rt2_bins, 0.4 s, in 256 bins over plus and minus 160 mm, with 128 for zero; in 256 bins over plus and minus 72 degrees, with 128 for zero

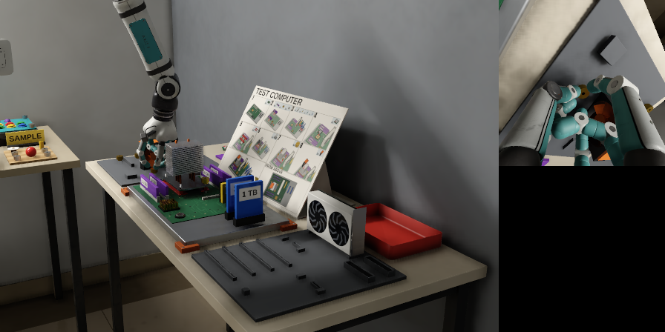R 593 54 44, -6 25 -97, 37 91 21, 27, tips 0 -16 147, 25 -8 147, -13 -17 93, -16 21 147, -16 -5 146. Base. Camera -214 -1485 555, 58 76 -29, 80 -60 0

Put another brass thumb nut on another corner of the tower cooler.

0 127 128 115 128 128 129 212 128 128 128 128 128 128 128 128 128 128 128 128 128 128 128 128 128 128
